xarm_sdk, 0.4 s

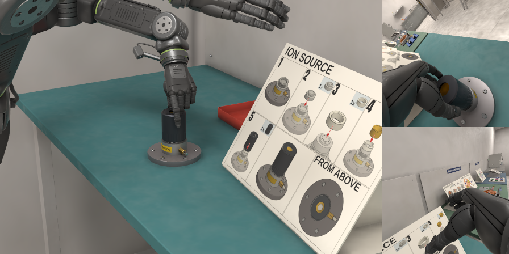R 514 -285 387, 80 17 -58, 36 -90 24, 81, tips 13 -10 103, 18 89 104, 3 90 105, -11 90 102, -24 88 86. L 502 64 95, 1 1 -100, 15 99 1, 39, tips 13 -4 104, 13 -75 105, 5 -38 53, -9 -36 47, -18 -35 43. Base. Camera 47 -1139 575, 35 86 -37, 92 -38 0
right.set_servo_cartesian([514.5, -285.5, 387.2, 157.9, -51.0, 39.3])
right.set_gripper_position(850)
right.move_thumb(12.5, -10.4, 103.3)
right.move_index(17.8, 89.0, 104.3)
right.move_middle(3.3, 89.6, 105.3)
right.move_ring(-10.6, 89.9, 102.2)
right.move_little(-23.6, 87.9, 85.8)
left.set_servo_cartesian([501.8, 64.1, 95.0, 179.2, 0.3, 171.1])
left.set_gripper_position(416)
left.move_thumb(12.5, -4.4, 104.4)
left.move_index(12.7, -75.1, 105.1)
left.move_middle(5.4, -37.7, 53.1)
left.move_ring(-8.9, -35.9, 47.4)
left.move_little(-18.3, -34.7, 43.2)
base.move(0.0, 0.0, 0.0)

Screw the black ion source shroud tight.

right.set_servo_cartesian([513.7, -284.8, 387.8, 157.8, -51.0, 39.4])
left.set_servo_cartesian([500.1, 64.0, 96.9, 179.8, 0.5, 221.0])
left.set_gripper_position(434)
left.move_thumb(12.6, -2.4, 104.4)
left.move_index(12.7, -76.3, 105.1)
left.move_middle(5.4, -36.7, 61.5)
left.move_ring(-8.7, -34.1, 54.1)
left.move_little(-17.4, -32.6, 48.7)
base.move(0.0, -0.1, 0.0)
